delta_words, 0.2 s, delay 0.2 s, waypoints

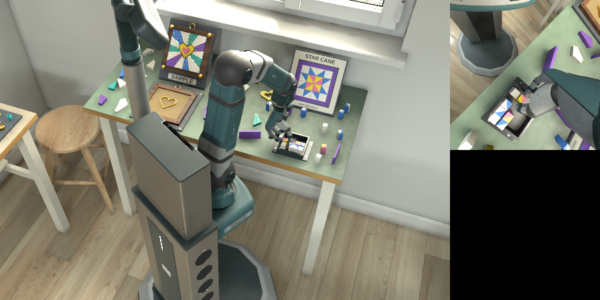R 210 1291 1181, 56 80 -22, -75 60 28, 0, tips 15 35 124, 18 61 109, 5 40 64. Base. Camera 2108, 0 75 66, 100 0 0

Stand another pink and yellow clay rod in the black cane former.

R right 0 tipaway 0 open 3t504496500i500499499m500500500
